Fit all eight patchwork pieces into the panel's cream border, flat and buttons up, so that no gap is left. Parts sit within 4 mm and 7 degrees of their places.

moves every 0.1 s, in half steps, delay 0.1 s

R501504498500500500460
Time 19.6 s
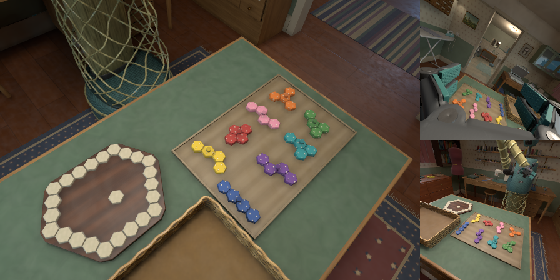C559 R520570437569508428431476431112e412489417

R509508492502500501460
R521514483504502501460
R534522468506504502460
R547530458510506503464
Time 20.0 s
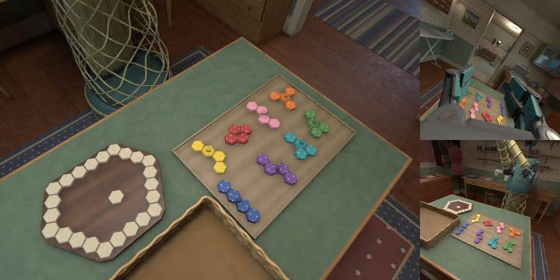C559 R523572435568509428431477432066e413490417

R559538447512506504500
R569546437515506504500e522528484
R575552429515508504500
R575552429515508504500
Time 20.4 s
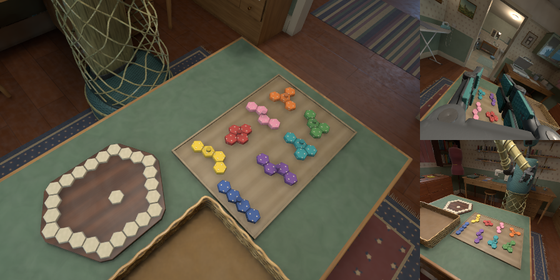C559 R535580423564518425428481434040e418497412

R574554430516508505500
R572554429518508503500
R574556430516510502500
R574558430515510504500
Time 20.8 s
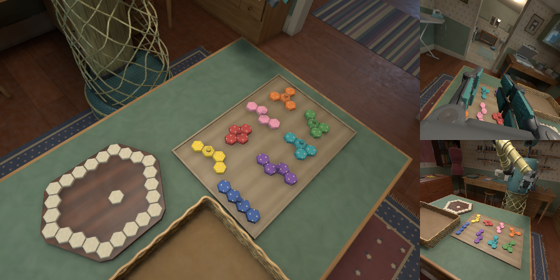C559 R551591408558528424423487437040e427508407

R572560432515508504500e534540496
R570562432514508501500e534540496
R568564434514508501500
R570566435514508501500
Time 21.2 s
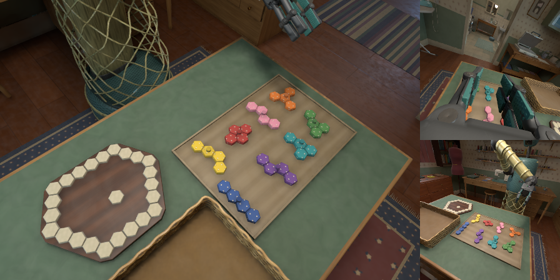C559 R566603393552537423419492442040e437521406

R567568436514508501500
R566570437514508501500
R562574439512508501500
R561582441510508500500
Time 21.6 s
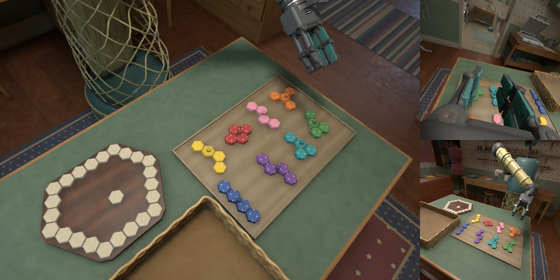C559 R579618380546546424415497447040e447535405

R552580449510506500500
R539574459507504500500
R525562471
R518550483501500498500
